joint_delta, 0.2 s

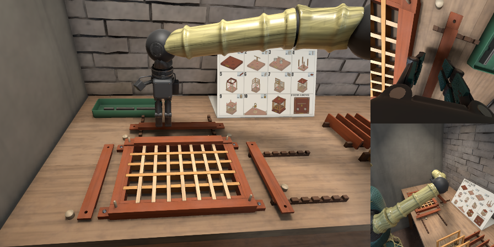R joints 116 15 67 87 -63 -78 -19, 771 87 72, -1 0 -100, 99 -13 0, 44. Torso joints 409. Camera 190 154 450, 80 -20 -57, -21 -98 4

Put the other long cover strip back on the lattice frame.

R487494492479491507486500
